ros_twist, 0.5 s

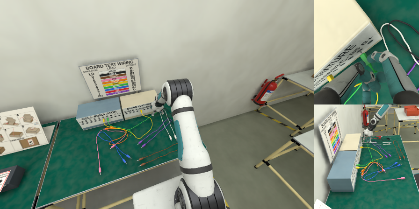R 776 -84 937, 51 -1 -86, -86 9 -51, 39, tips 0 28 100, 11 0 143, 16 22 109, -16 22 108, -11 1 143. Base. Camera 22 160 1731, 69 -24 -68, -32 -95 0

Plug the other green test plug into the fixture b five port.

twist: {linear: {x: 0.006, y: 0.001, z: -0.003}, angular: {x: 0.00, y: 0.00, z: 0.00}}
gripper: {position: 0.039}
thumb: {thumb_x: 0.000, thumb_y: 0.000, thumb_z: 0.000}
index: {index_x: 0.000, index_y: 0.000, index_z: 0.000}
middle: {middle_x: 0.000, middle_y: 0.000, middle_z: 0.000}
ring: {ring_x: 0.000, ring_y: 0.000, ring_z: 0.000}
little: {little_x: 0.000, little_y: 0.000, little_z: 0.000}
cmd_vel: {linear: {x: 0.000, y: 0.000}, angular: {z: 0.000}}
